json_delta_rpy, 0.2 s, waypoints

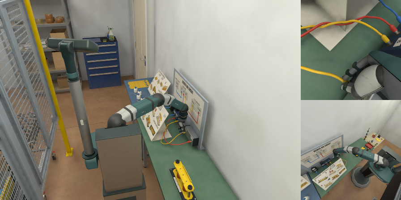R 334 -553 65, -59 -7 -81, 81 4 -59, 5, tips 19 37 124, 25 55 126, 4 59 124. Base. Camera -968 7 1234, 84 -18 -52, -21 -98 0

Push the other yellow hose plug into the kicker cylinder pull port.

{"arm": {"position": {"x": 0.4, "y": -12.0, "z": 0.0}, "rotation": {"roll": -0.6, "pitch": -0.3, "yaw": -0.2}, "grip": 0.00, "thumb": {"thumb_x": 2.0, "thumb_y": 40.4, "thumb_z": -23.9}, "index": {"index_x": -6.9, "index_y": -23.6, "index_z": -12.1}, "middle": {"middle_x": 0.9, "middle_y": -19.8, "middle_z": -10.9}}, "base": {"forward": -0.1, "left": 0.0, "turn_left": 0.0}}
